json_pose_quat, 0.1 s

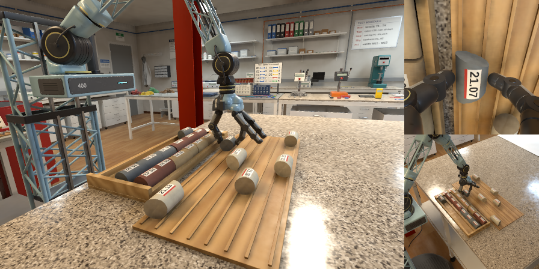R 672 158 50, 4 0 -100, 100 -2 4, 47, tips 0 -36 176, 30 125 156, 0 34 178, -30 122 159. Base. Camera 931 -636 301, -41 87 -27, 91 42 -3
{"arm": {"position": [0.672, 0.158, 0.050], "rotation": [0.015, 0.712, 0.702, 0.013], "gripper": 0.047, "thumb": [0.000, -0.036, 0.176], "index": [0.030, 0.125, 0.156], "middle": [0.000, 0.034, 0.178], "ring": [-0.030, 0.122, 0.159]}, "base": [0.000, 0.000, 0.000]}

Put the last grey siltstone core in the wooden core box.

{"arm": {"gripper": 0.044, "thumb": [0.000, -0.034, 0.176], "index": [0.030, 0.125, 0.157], "middle": [0.000, 0.031, 0.178], "ring": [-0.030, 0.125, 0.157]}}
